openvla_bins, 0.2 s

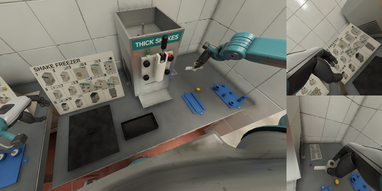R 297 -173 585, -31 41 86, 42 -75 51, 13, tips 15 26 124, 15 63 125, 7 45 63. L -392 61 416, -6 29 96, 17 95 -28, 36, tips 16 -21 124, 24 -72 125, 6 -72 125. Base. Camera 1345, 0 -57 -82

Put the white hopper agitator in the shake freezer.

130 112 93 128 128 127 0 128 129 128 128 128 128 128 128 128 128 128 128 128 128 128 95 128 128 128 128 128 128 128 128 128 128 128 128
